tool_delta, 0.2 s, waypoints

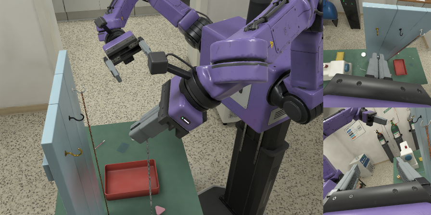R -79 452 718, 42 7 -90, -86 34 -38, 94. L -43 383 395, -72 69 5, 7 0 100, 5. Base. Camera 1056, -1 64 77, 100 1 0

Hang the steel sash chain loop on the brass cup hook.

R500500500 L521497533499500501495 B500500500
